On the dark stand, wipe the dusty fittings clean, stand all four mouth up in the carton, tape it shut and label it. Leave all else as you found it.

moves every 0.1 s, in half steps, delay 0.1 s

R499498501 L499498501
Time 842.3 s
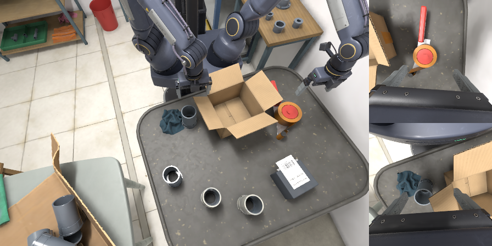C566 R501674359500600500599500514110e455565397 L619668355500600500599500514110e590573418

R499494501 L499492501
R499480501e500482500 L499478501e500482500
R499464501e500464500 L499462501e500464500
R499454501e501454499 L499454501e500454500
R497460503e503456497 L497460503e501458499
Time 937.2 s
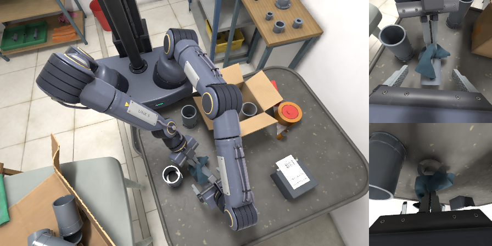C566 R504695287549578461560503580003e429586316 L511693275466579552583500555105e520617317

L500540508500494500500
L501558513500492500500
L499560511500492500500
L497560511
L495558510
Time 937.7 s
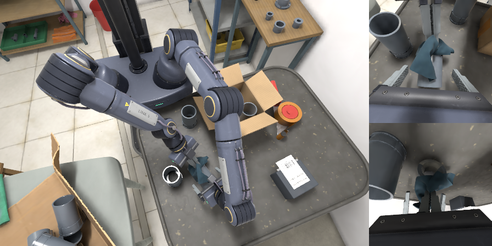C566 R504695287549578461560503580003e429586316 L512703277463578550581500559105e522622317

L494548508
L497536505499500499460
L498524504499500499460
L500510503499500499460
L499502501
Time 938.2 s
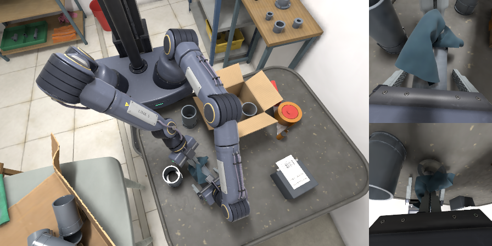C566 R504695287549578461560503580003e429586316 L511715278463579550580500559104e522628316

L499498501500500500460
L497498503500500500460
L497498503500500500490
L499498501500500500490
L499498501500500500490
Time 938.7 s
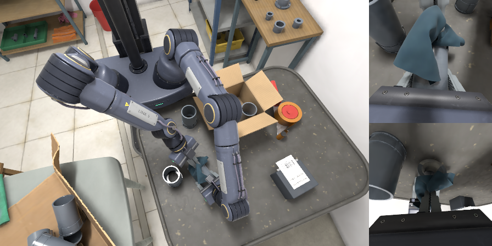C566 R504695287549578461560503580003e429586316 L511715278463579550580500559067e522628316

R499498501
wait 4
R499498501497502500500
R503500500492504497500
R508502500488504495500
R510502499485506495500
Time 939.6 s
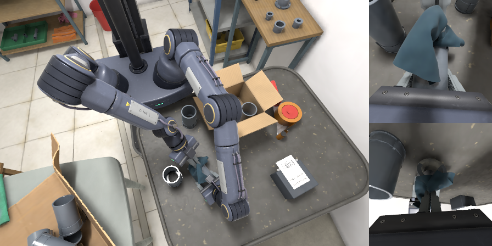C566 R505695287549576457561505579003e429587316 L511715278463579550580500560067e522628316

R511498498483506493500
R510498499483506493500
R510500499483506493500
R511498498485506492500
R511498498485506492500
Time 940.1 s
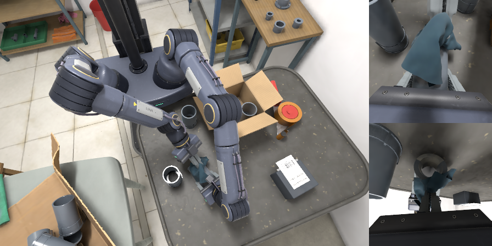C566 R508696286550567445566512574003e432592313 L511715278463579550580500559067e522628316

R511498498489504494500
R511500498
R510500496496502498500
R510500496
R510500496
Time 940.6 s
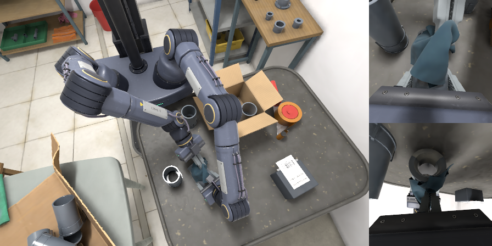C566 R511696285550561439569515571003e436596313 L511715278463579550581500559067e522628316

R509500495
R510500496
R510500496
R512500495
R510500496
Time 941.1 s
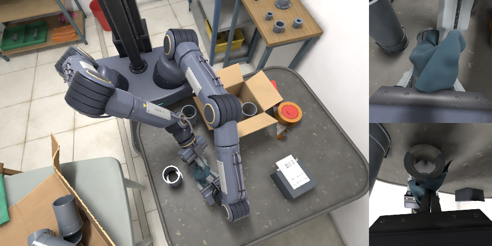C566 R514696284550561438569515571003e438597314 L511715278463579550580500559067e522629316

R509500498
R509500498
R506500497
hold
hold
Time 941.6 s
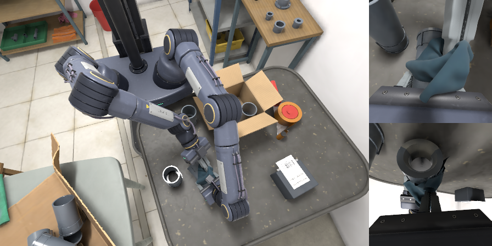C566 R516697283550561438569515571003e439599314 L511715278463579550580500559067e522628316

hold
R492484509e498484510
R488470516
R486460523
R486462523501500501500
R486462523
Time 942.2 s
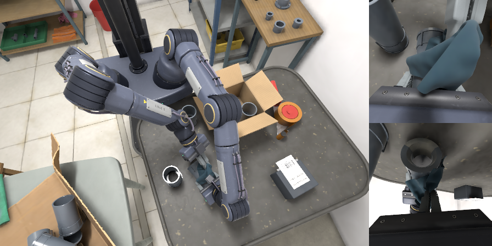C566 R514692285550561439569515571003e438594316 L511715278463579550580500560067e522628316

R486464520
R489478512
hold
R499498501
hold
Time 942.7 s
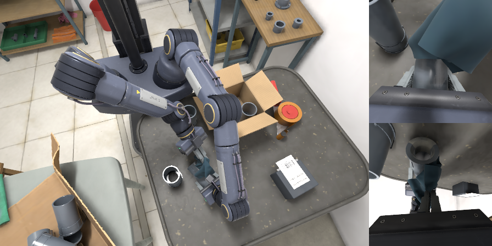C566 R512686289550562439569515571003e435588319 L511715278463579550580500559067e522628316

hold
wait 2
Re486516475
Re474530453
Re468540443
Re469544447
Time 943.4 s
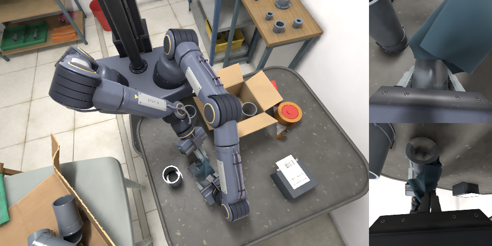C566 R512686289549562439569515571003e432591315 L511715278463579550580500560067e522628316

Re469548450
R490488504504494499500e456532456
R473468506516484497500
R456452507523476496500
R450446510529474496500
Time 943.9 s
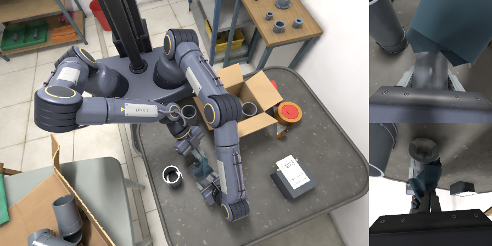C566 R509682290554565447564509576003e421597303 L511715278463579550580500560067e522628316

R451448511529474496500
R453452510529476496500
R454458506531488496500
R460462501537512494500
R466468498543532494500
